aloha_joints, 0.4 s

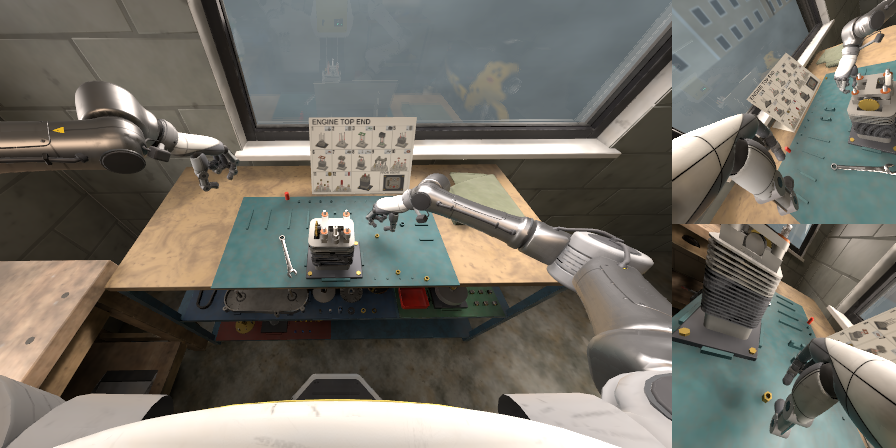R joints 44 49 -56 99 79 -49 -20, 631 -157 48, -4 6 -100, 39 92 4, 12, tips 16 31 122, 18 71 124, 6 47 80, -11 43 71. L joints 84 89 -88 129 77 -40 31, 580 287 297, 0 0 -100, -81 58 0, 13, tips 16 -30 123, 18 -72 124, 7 -47 80, -11 -44 71. Torso joints 824. Base. Head 0 50. Camera 133 1 668, 64 0 -77, 0 -100 0
[1.458, 1.561, -1.529, 2.257, 1.345, -0.702, 0.536, 0.13, 0.016, -0.030, 0.123, 0.018, -0.072, 0.124, 0.007, -0.047, 0.080, -0.011, -0.044, 0.071, 0.772, 0.857, -0.972, 1.722, 1.383, -0.863, -0.350, 0.12, 0.016, 0.031, 0.122, 0.018, 0.071, 0.124, 0.006, 0.047, 0.080, -0.011, 0.043, 0.071, 0.824, 0.000, 0.000, 0.000, -0.002, 0.873]

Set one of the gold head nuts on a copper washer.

[1.459, 1.560, -1.529, 2.257, 1.345, -0.702, 0.536, 0.12, 0.016, -0.030, 0.123, 0.018, -0.072, 0.124, 0.007, -0.047, 0.080, -0.011, -0.044, 0.071, 0.749, 0.845, -0.983, 1.722, 1.343, -0.838, -0.338, 0.12, 0.016, 0.031, 0.122, 0.018, 0.071, 0.124, 0.006, 0.047, 0.080, -0.011, 0.043, 0.072, 0.824, 0.000, 0.000, 0.000, -0.001, 0.873]
